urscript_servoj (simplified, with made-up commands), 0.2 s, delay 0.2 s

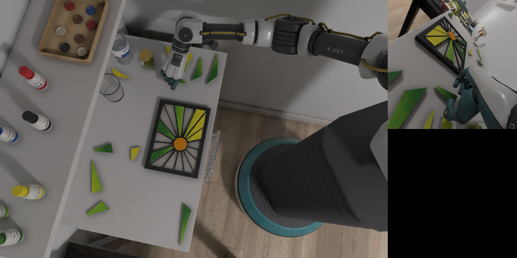R joints 20 48 61 83 -73 -85, 452 -522 19, 17 -5 -98, 57 82 6, 16, tips 17 26 106, 17 69 107, 6 44 74, -10 40 66, -21 39 60. Torso joints 438. Base. Camera 529 -74 1038, -8 -23 -97, -94 33 -1
servoj([0.3420, 0.8436, 1.0719, 1.4479, -1.2708, -1.4892])
rq_move(213)
set_thumb([0.017, 0.026, 0.106])
set_index([0.017, 0.069, 0.107])
set_middle([0.006, 0.044, 0.074])
set_ring([-0.010, 0.040, 0.066])
set_little([-0.021, 0.039, 0.060])
set_torso([0.438])
set_base([0.000, 0.000, 0.0000])

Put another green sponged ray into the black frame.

servoj([0.3636, 0.8311, 1.0410, 1.4317, -1.2862, -1.5161])
set_thumb([0.017, 0.025, 0.106])
set_little([-0.022, 0.040, 0.060])
